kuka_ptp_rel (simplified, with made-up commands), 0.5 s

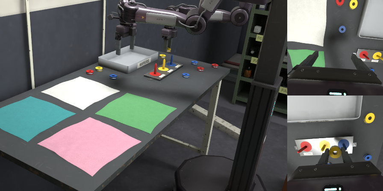R joints 7 -2 -18 82 5 -89 12, 472 -100 114, 0 0 -100, 2 -100 0, 39. L joints 22 -4 23 77 -65 -103 44, 522 266 184, 0 0 -100, 0 -100 0, 110. Torso joints 942. Base. Camera -303 1568 671, 43 -80 -43, -86 -51 8

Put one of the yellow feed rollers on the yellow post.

R: PTP_REL {A1 0.49, A2 -1.83, A3 -7.30, A4 -5.12, A5 3.12, A6 3.99, A7 5.51}
R: GRIP(29.7)
